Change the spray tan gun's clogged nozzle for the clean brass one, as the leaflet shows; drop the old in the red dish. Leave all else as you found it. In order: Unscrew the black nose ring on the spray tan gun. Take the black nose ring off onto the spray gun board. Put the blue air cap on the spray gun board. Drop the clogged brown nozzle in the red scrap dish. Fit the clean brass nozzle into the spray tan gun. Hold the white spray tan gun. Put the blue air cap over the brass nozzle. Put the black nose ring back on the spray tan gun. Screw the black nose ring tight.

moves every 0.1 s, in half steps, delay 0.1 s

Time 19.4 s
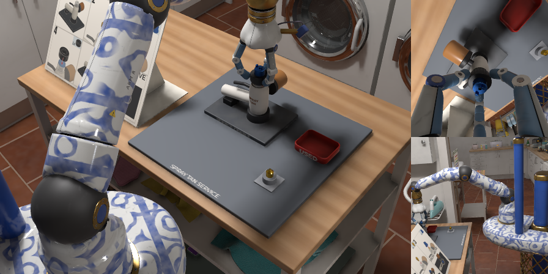C543 R526676490500600500440500420042t500472647i525514647m474515647e470597432

R500500500500492500500t500502499i496498498m503498499
R500500500500454500500t500506497i491495496m508495497
R500500500500414500500t500508497i489494495m512493496
R500500500502394501500t500508497m511494496
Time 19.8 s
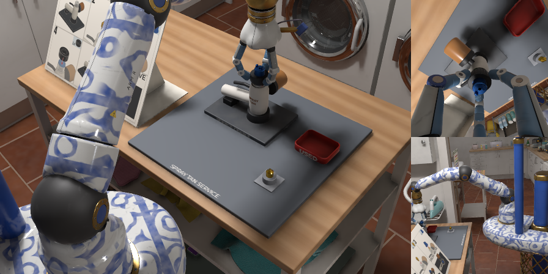C543 R526676490500600500457500410040t500473646i523514647m475514646e471597432

R498498499499388502500t500509497i489492495m512493495
R498498499499388502500t500510497i488491495m513493495
R500498500500388500500t500511496i487492494m514493494
R500498500502388501500
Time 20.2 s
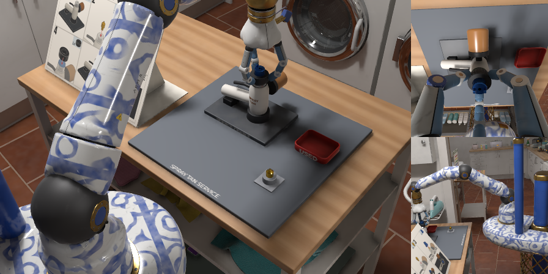C543 R526676490500600499535499406039t500473646i523514646m475514646e474595430

R500498500502388501500
R501498498499388502500
R501498498500388500500
R501500498500390500500
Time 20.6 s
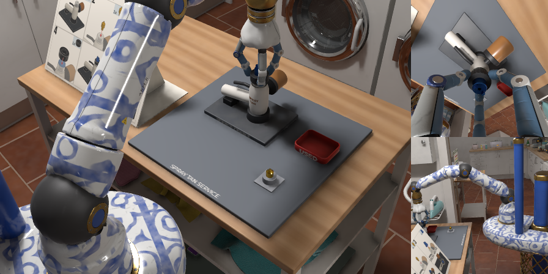C543 R526676490500600499592500460038t500473646i523514646m475514646e478594427

R501498498502390501500
R500498500499388502500
R500498500499388502500
R503498499500388500500
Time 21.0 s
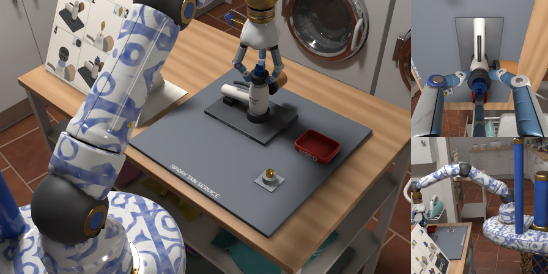C543 R525676490500600500592500538038t500473646i523514646m475514646e481594424

R503498499500388500500i488492495
R503498499500388500500
R502500501499388502500
R502500501499388502500
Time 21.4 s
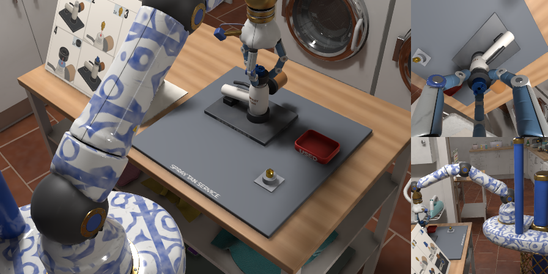C543 R526676490500600500537500593038t500473646i523513646m476514646e485594422

R502500501500388500500m512493495
R502498501502390501500
R502498501502390501500
R502500501500388500500
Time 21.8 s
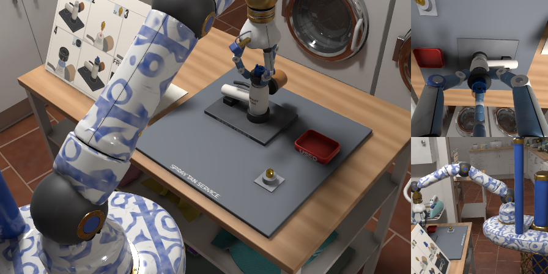C543 R526676490500600500459500591038t500473646i524513646m476514646e489595420

R502500501500388500500
R502500501500388500500
R502500501500388500500
R499500502500388500500m511491495
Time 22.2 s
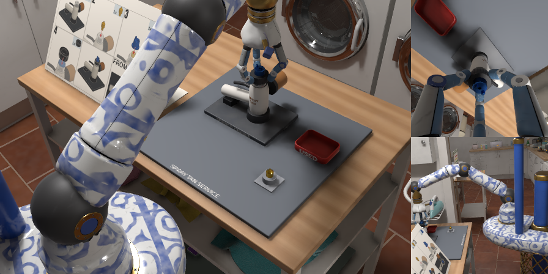C543 R526676490500600500403500524038t500473646i524513646m476514646e493597417

R499500502500388500500
R499500502500388500500
R501500503499388502500
R501500503499388502500
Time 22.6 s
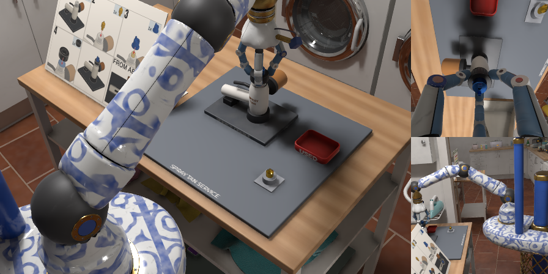C543 R526676490501600500410500456038t500473646i523514646m476514646e496598416

R500498500502396501500
R500500500502434501500
R500500500500474500500
hold
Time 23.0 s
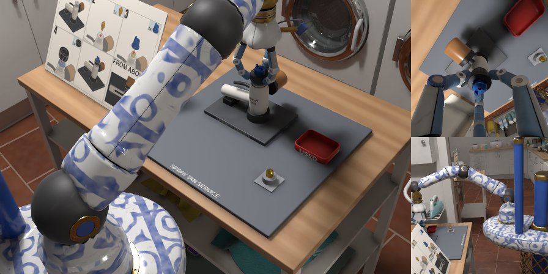C543 R526676490500600500451500413038t500474646i523514646m475514646e499600414

hold
Rt500508497i491493496m510494496
Rt500503499i497497499m503498499
Rt500499500i501500500m499500500
Rt500499500i501501500m499500500
Rt500498500i502501500m499501500
Rt500498500i502501500m498501500
Rt500495500i505502500m496502500
hold
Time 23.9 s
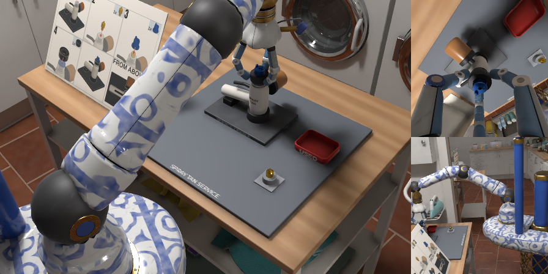C543 R526676490500600500451500413044t500471646i525516647m473515646e499600414

R500498500m499501500
Rt500498500
hold
hold
R500500500500508500500
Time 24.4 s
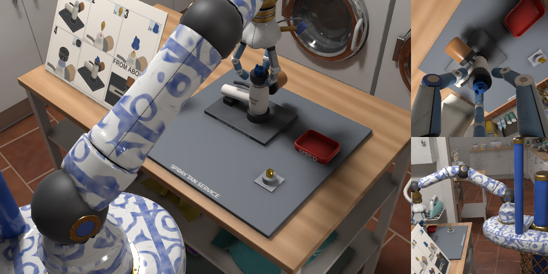C543 R526676490500600500451500413052t500466646i529517647m471517646e499600414

R500500500500544500500
R500500500500584500500
R500500500500606500500
R498500499500612500500
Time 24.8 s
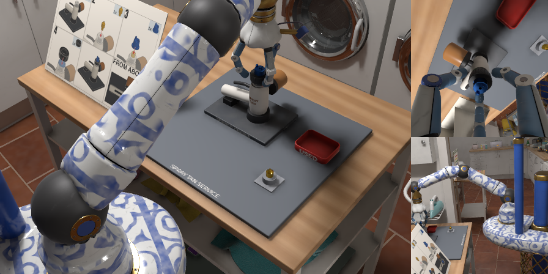C543 R526676490500600500421500439052t500466646i529517647m471517646e497599416

R500498500501612498500
R501498498501612498500
R499500497500612500500
R500500500500612500500
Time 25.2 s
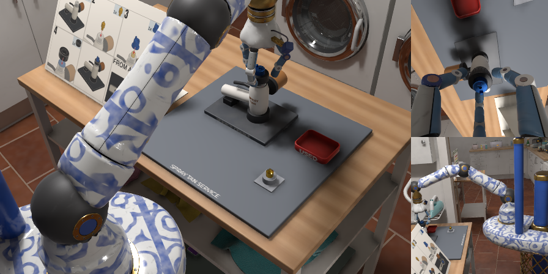C543 R526676490500600500400500505052t500466646i529517647m471517646e494597417

R500498500500612500500
R500498500500610500500
R498500499500610500500
R500500500500612500500
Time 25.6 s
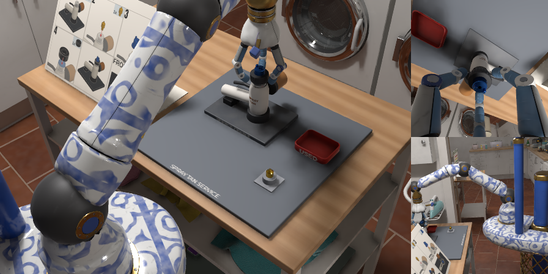C543 R526676490500600500434500575052t500466646i529517647m471517646e490595419

R500500500500612500500
R500498500500612500500
R500498500500612500500
R500500500500612500500
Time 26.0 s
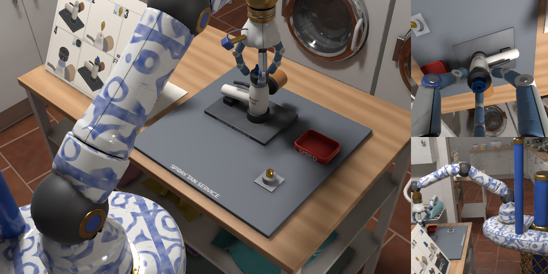C543 R526676490500600500508500600052t500466646i529517647m471517646e486594421

R500500500500610500500
R500500500500610500500
R500498500500612500500
R501498498500612500500
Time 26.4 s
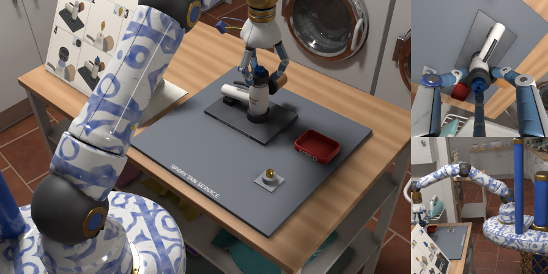C543 R526676490500600500577500564052t500466646i529517647m471517646e483594424

R498500499498612499500
R498500499499610497500
R500500500501610498500
R501498498501612498500
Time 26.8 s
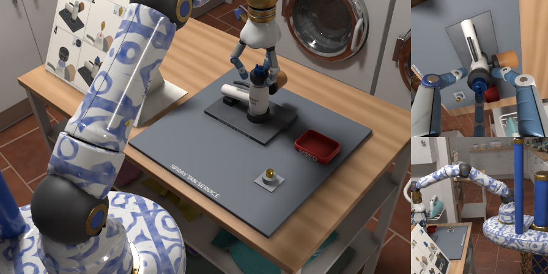C543 R526676490500600499599500488052t500466646i529517647m471517646e479594426

R501500498500612500500
R500500500500612500500
R500500500500612500500
R500498500498612499500
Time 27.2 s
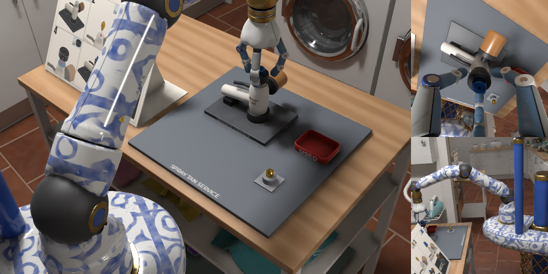C543 R526675490500600500561500420052t500466646i529517647m471517646e476595428

R500500500498610499500
R498500499499610497500t500502500i498498500m502499500
R498500499501612498500t500505500i496497500m504498500
R500498500500604500500
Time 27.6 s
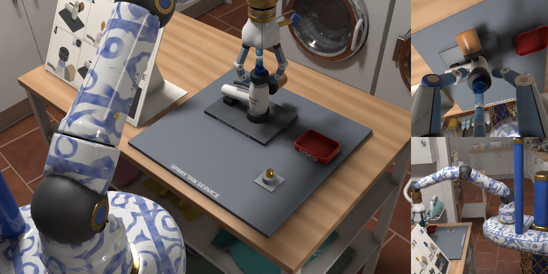C543 R526675490500600500485500401051t500466646i529517647m471516646e472596431

R500500500500566500500t500505500i495498500m504498500
R500500500500526500500t500505500i495498500m504498500
Rt500505500i495498500m504498500
R500500500500492500500t500501500i497499499m502499500
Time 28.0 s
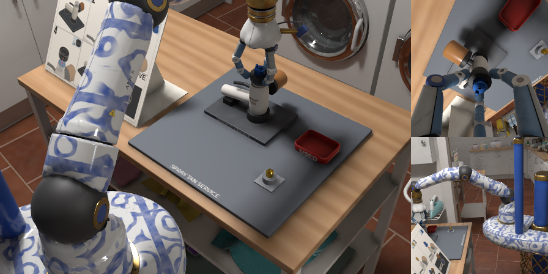C543 R526675490500600500439500420042t500472647i525514647m475515646e470597432

R500500500500454500500t500505498i492496497m507496498
R500500500500414500500t500509496i487492494m512493495
R500498500500392500500t500511496i486491494m514492494
R500498500500388500500t500510496i486491494m514493494
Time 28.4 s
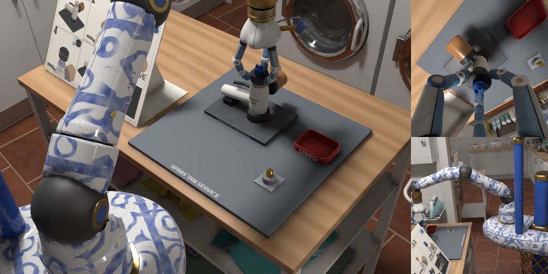C543 R526675490500600500466500406039t500473646i524514647m476514647e471596431

R501498498500388500500
R501498498500390500500
R500498500500390500500
R500498500499388502500
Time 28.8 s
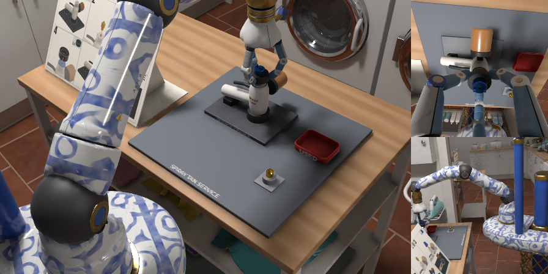C543 R526675490500600500544500410038t500473646i523513646m476513646e475595429

R500498500501388503500
R500498500501388503500
R500496500502388501500
R500496500500388500500
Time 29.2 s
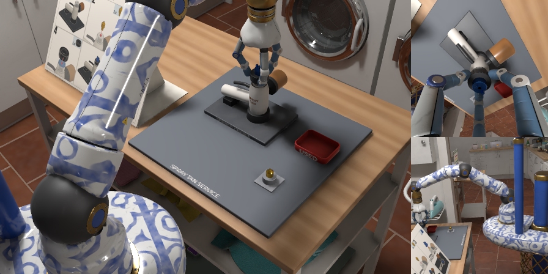C543 R526675490500600500595500469038t500473646i523514646m476513646e478594426

R500496500500388500500
R500496500500388500500i488492494m515495494
R500496500501388503500
R502496501499388502500
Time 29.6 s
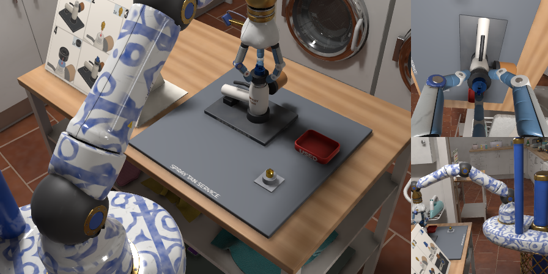C543 R526675490501600500588500547038t500473646i523513646m476513646e482594424

R502496501500388500500
R500496500502390501500
R500496500501390503500
R500496500500388500500
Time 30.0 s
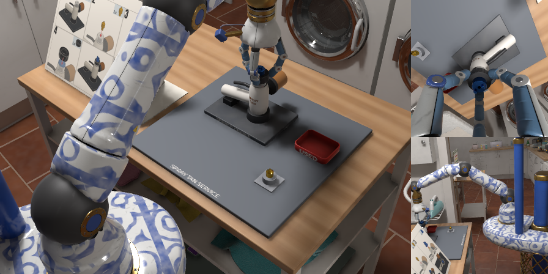C543 R526675490500600500518500598038t500473646i524513646m476513646e487595421

R500496500500388500500
R500496500500388500500
R500496500500388500500
R500494500500388500500i485493494m512494495
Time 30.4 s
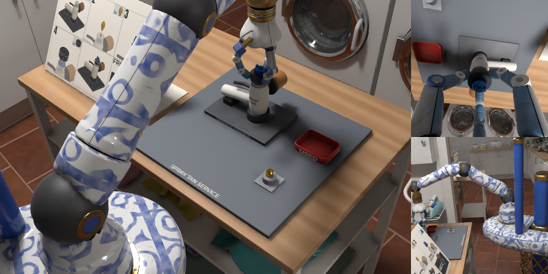C543 R526675490500600500450500587039t500473646i525513646m477514646e489595419

R500494500499388502500
R500496500499388502500
R500496500502388501500
R500494500502390501500
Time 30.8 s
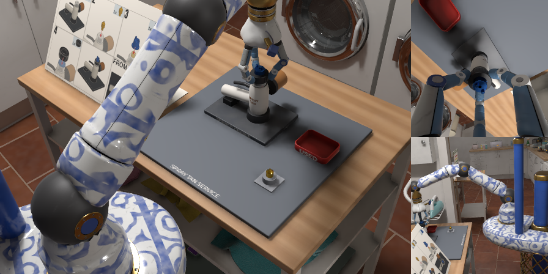C543 R526675490500600499403500524038t500473646i525513646m477514646e493597417

R500494500500390500500
R500494500500388500500
R500494500500388500500
R500494500500396500500
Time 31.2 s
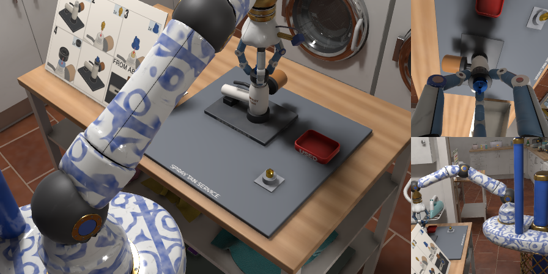C543 R526675490500600500421500439039t500474646i524514646m476514646e497599415

R500494500500432500500
hold
hold
Rt500505498i490494496m509495496
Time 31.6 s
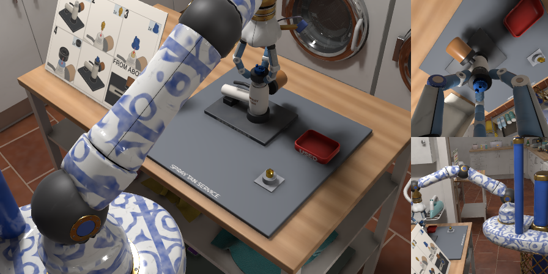C543 R526674490500600500451500413038t500474646i524514646m476514646e498600415

R498498499
R498484499t500506498
R498468499t500508497i489494496m511495496
R496454498t500509497i487494495m512494496
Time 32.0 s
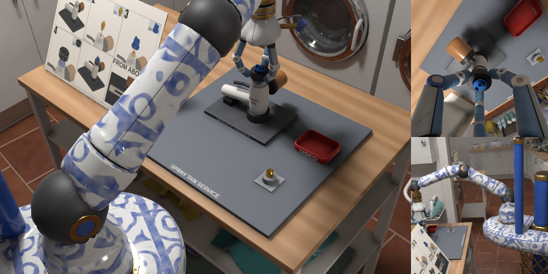C543 R526673490500600500451500413039t500473646i524513646m476514646e498599414

R491448495t500510496i486493494m513494495
R473456483500502500500
R450474471500506500500m513493495
R427490459500512500500t500509497e479442450
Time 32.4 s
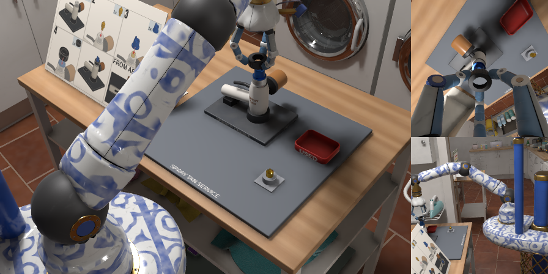C543 R522663488501600500450500413038t500474646i524513646m477514646e494592410

R414504453499518502500
R412522449499522502500
R414540453499526502500
R427564459499528502500
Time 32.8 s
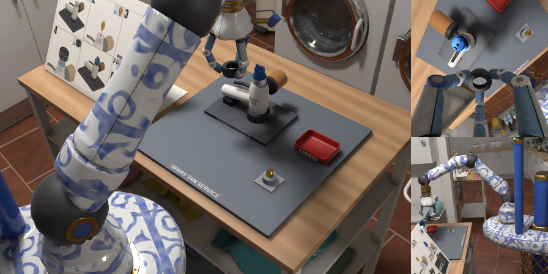C543 R507665479501600500441500419038t500474646i524513646m476514646e490583402

R444584468499528502500
R464598479499528502500
R479602489500526500500
R488596493500520500500
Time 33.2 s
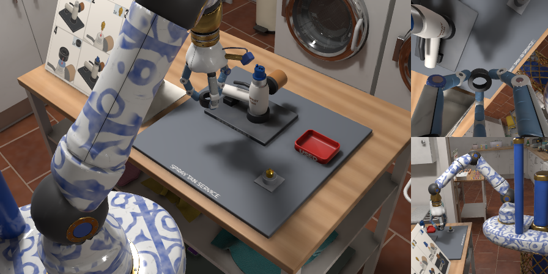C543 R494684472500600499424500435038t500474646i524513646m476514646e487582403

R491584495502516501500
R496568495502510501500
R496550498500506500500
R498528499
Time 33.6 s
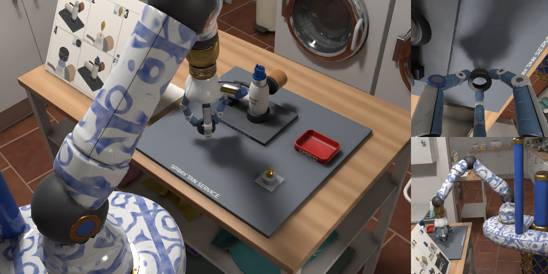C543 R493701471500600499418499443038t500474646i524513646m476514646e490587409

hold
hold
hold
hold
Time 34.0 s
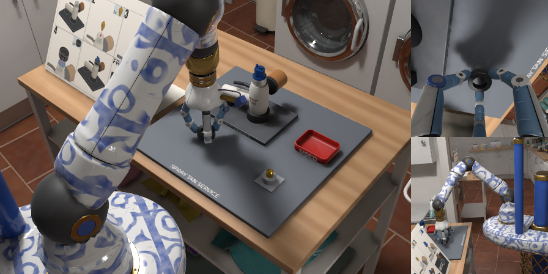C543 R493703471500600499417500444038t500474646i524513646m476514646e490588410

R500512500
R500524500
R500526500
R500520500t500507498i489495496m510495496
R499512497t500502499i496498499m504498499
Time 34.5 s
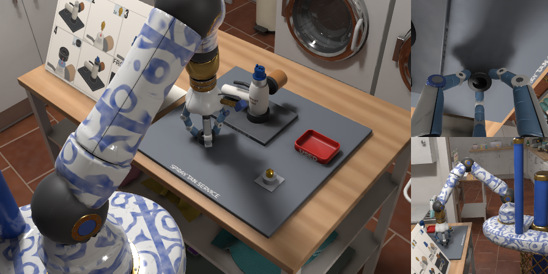C543 R493707472500600499418499443038t500474646i524513646m476514646e491590411

Rt500499500i501500500m499500500
R500502500t500499500i501501500m499501500
Rt500499500i502501500m498501500
Rt500498500i502501500m498502500
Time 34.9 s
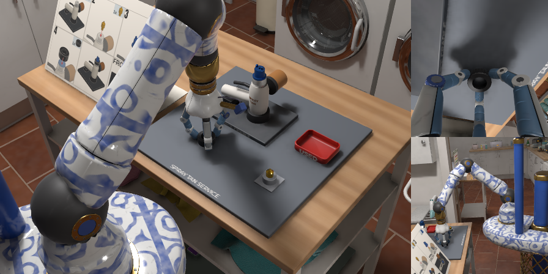C543 R493708471500600499417500443041t500472646i525514646m475514646e491590412

Rt500494500i505503500m495503500
Rt500492500i507505500m494504500
Ri505504500
hold
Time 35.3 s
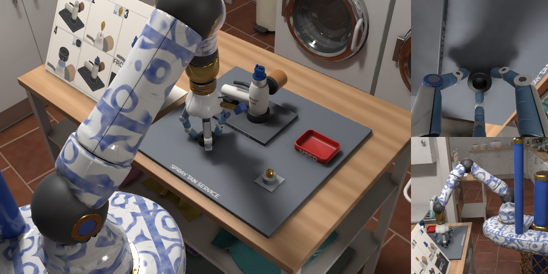C543 R493708471500600499417500444051t500467646i529516646m471517646e491590412

hold
hold
R503484499
R502464501
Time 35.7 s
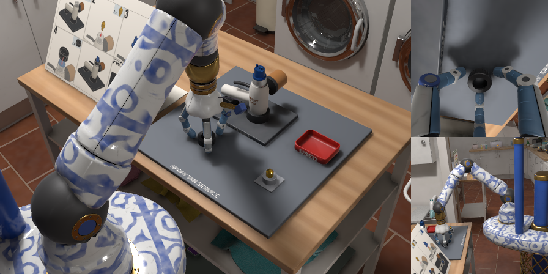C543 R493708471500600499418499443058t500463646i532519646m468519646e491590412

R504442502500502500500
R507426504t500502500i498499500m501499500
R511408506500504500500t500504500i496498500m506496500
R516396508500506500500m507495500
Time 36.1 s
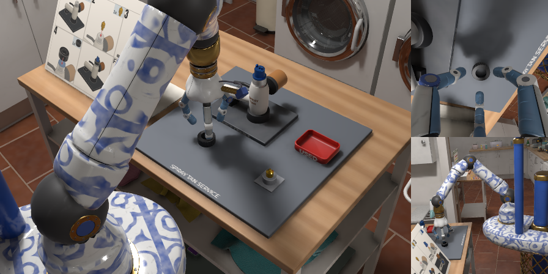C543 R494695472500600500417500444057t500464646i531518646m469518646e489585408

R521392511500508500500t500504500i496498500m503498500
R530394516500510500500t500504500i496497500m503498500
R542400524499510502500
R556410532499508502500t500501500i500499500m500500501
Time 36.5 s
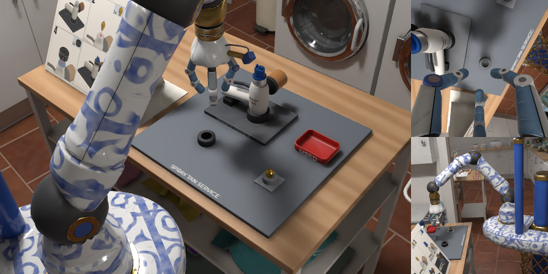C543 R499673475501600500414501450045t500469646i527516646m474515646e485579401

R572436540500508500500t500502500i496498499m504498499
R582464546500508500500t500501500i498499500m501500500
R586488547498508499500t500502500i497498499m503498499
R580502545t500506499i492496498m508496498
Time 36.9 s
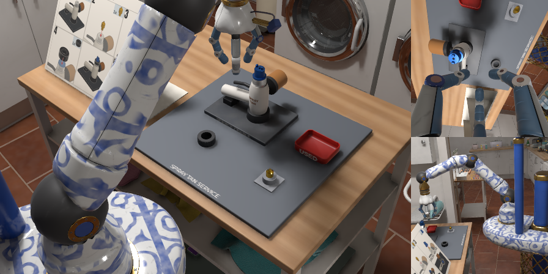C543 R514661483500600500411500454040t500471646i524514646m476514646e489583405

R563514535500504500500t500501500i499500500m501500500
R544520523t500504499i494497499m505497499
R523514512t500498501i504502502m496502502
R509506505t500498501
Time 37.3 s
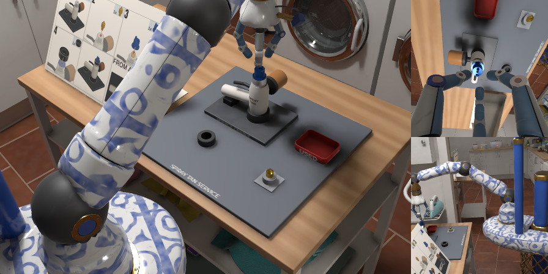C543 R525663489499600499410499456032t500475645i520512645m480512645e494595414

hold
hold
hold
hold
R500518500
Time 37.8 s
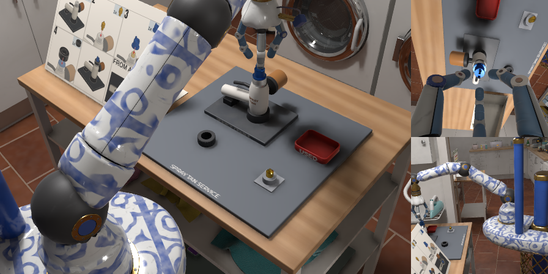C543 R526664490500600500410500456039t500472647i524514647m477514647e494596415

R500538500
R500544500
R502536501
R500522500
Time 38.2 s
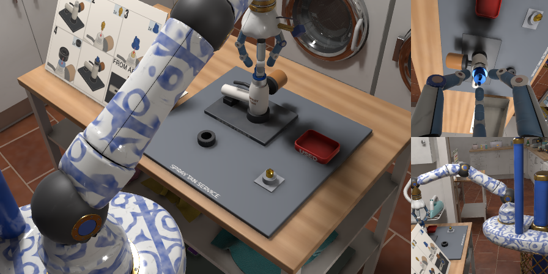C543 R526670490500600500410499457039t500472647i524514647m477514647e495597415

hold
hold
Rt500503500i497498500m503498500
Rt500505500i495497500m505497500
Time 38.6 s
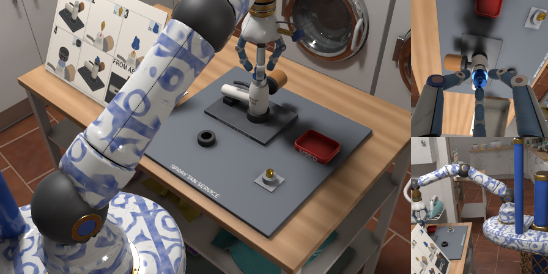C543 R526672490500600500410500457039t500472647i524514647m477514647e496598415

Rt500505500
Rt500505500i495497500m505497500
Rt500505500i495497500m505497500
Rt500505500i495497500m505497500
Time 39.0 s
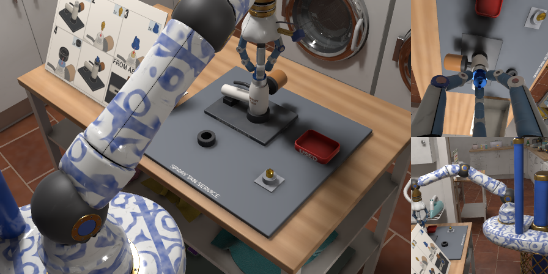C543 R526672490500600500410500457025t500479647i518510647m483510647e496598415

Rt500505500i495497500m505497500
Rt500501500i498499499m502499499
Rt500504498i494497497m506497497
Rt500507496i490494494m510494494
Rt500509495i487493493m512493493
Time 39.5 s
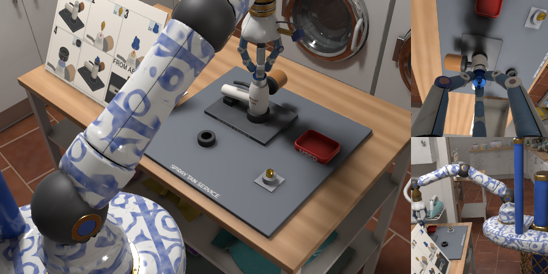C543 R526672490500600500410500457021t500481647i516509647m484509647e496598415

Rt500508496i488493494
hold
hold
R500482500
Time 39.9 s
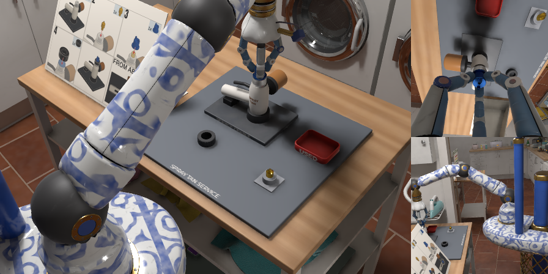C543 R526672490500600500410500457019t500482646i515509647m485508646e496598415

R499466497
R492460485
R484464467
R472476442
